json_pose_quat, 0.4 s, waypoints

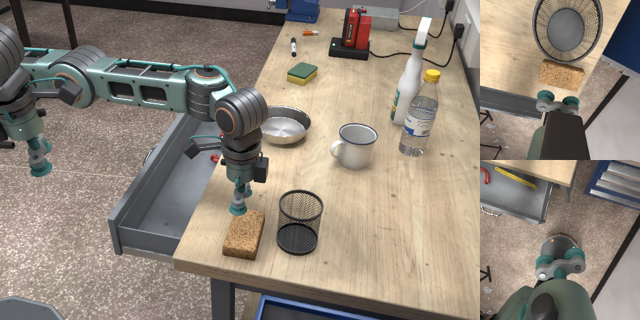R 454 2 385, 4 15 -99, 52 -85 -11, 40. L 748 133 250, 1 0 -100, 3 -100 0, 40. Camera 895 -489 826, -19 78 -60, 97 24 1
{"right": {"position": [0.454, 0.002, 0.385], "rotation": [0.067, -0.960, -0.270, -0.038], "gripper": 0.040}, "left": {"position": [0.748, 0.133, 0.250], "rotation": [0.001, 1.000, 0.015, 0.007], "gripper": 0.040}}

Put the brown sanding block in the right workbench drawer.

{"right": {"position": [0.453, 0.002, 0.386]}, "left": {"position": [0.747, 0.134, 0.186], "rotation": [0.002, 1.000, 0.015, 0.003], "gripper": 0.000}}
